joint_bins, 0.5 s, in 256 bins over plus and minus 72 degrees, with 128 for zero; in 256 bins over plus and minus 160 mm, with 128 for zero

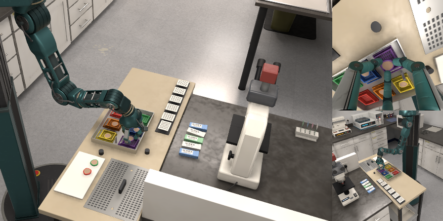R joints 40 14 102 25 -84 144, 431 -236 936, 0 -1 -100, -100 -1 0, 29, tips 0 -23 152, 20 11 152, -20 11 152. Torso joints 775. Base. Camera 240 -1376 2136, 22 72 -66, 97 -22 8

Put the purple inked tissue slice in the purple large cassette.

128 127 126 128 131 127 24 128 128 128 128 128 128 128 128 128 128 128 128 128
